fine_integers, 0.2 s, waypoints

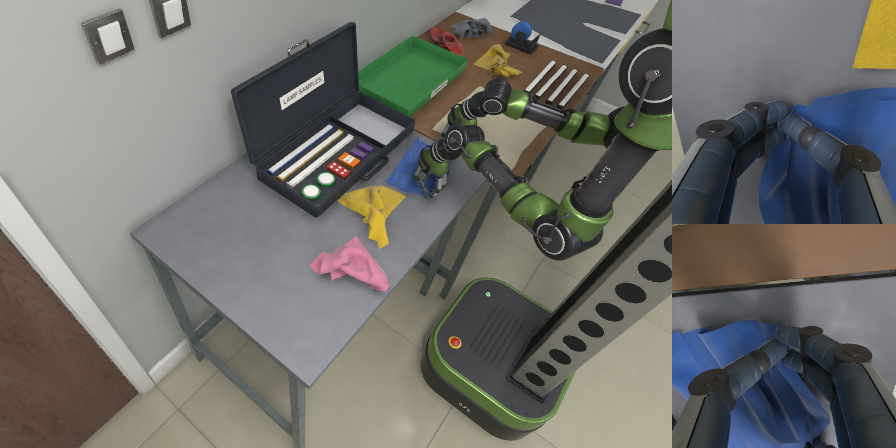R 473 -111 842, -2 0 -100, -100 -1 2, 0, tips 0 -6 145, 12 3 146, -12 4 147. L 441 84 817, -8 0 -100, 100 1 -8, 0, tips 0 7 145, 12 -4 147, -12 -5 147. Base. Camera 115 1000 1761, 37 -52 -77, -77 -63 5
47274,-11132,84165,22298,-21987,-229,0,0,-611,14479,1151,302,14617,-1152,402,14687,44074,8446,81731,-21647,-21940,896,0,0,703,14487,1152,-371,14677,-1152,-456,14690,0,0,0

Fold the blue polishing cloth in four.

47294,-11118,84158,22296,-21984,-230,2,0,1608,13181,1152,-1339,13759,-1151,-1532,13646,43995,8505,81460,-21620,-21927,935,0,0,-320,13999,1152,582,14277,-1152,469,14295,3,0,-1
